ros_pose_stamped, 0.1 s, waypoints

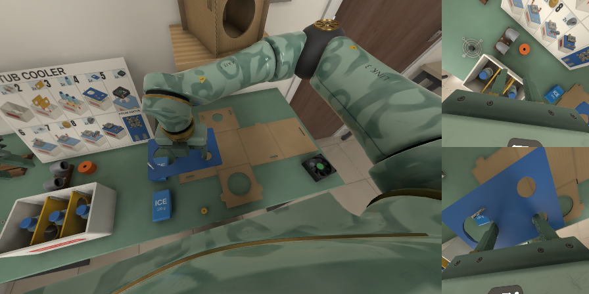R 368 10 138, 2 0 -100, -30 -96 0, 73. L 399 387 211, 27 12 -95, 41 -91 0, 34. Base. Camera 148 -19 518, 50 -15 -85, -28 -96 0
right_pose: {position: {x: 0.3681, y: 0.0100, z: 0.1379}, orientation: {x: 0.989, y: -0.150, z: 0.012, w: 0.000}}
right_gripper: {position: 0.0728}
left_pose: {position: {x: 0.3993, y: 0.3874, z: 0.2114}, orientation: {x: -0.967, y: -0.205, z: -0.148, w: 0.031}}
left_gripper: {position: 0.0339}
base: {forward: 0.0000, left: 0.0000, turn_left: 0.000}

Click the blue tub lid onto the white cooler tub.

right_pose: {position: {x: 0.3694, y: 0.0729, z: 0.1395}, orientation: {x: 0.991, y: -0.133, z: 0.005, w: 0.002}}
right_gripper: {position: 0.0630}
left_pose: {position: {x: 0.3991, y: 0.3874, z: 0.2115}, orientation: {x: -0.967, y: -0.205, z: -0.149, w: 0.031}}
base: {forward: 0.0003, left: -0.0004, turn_left: 0.000}
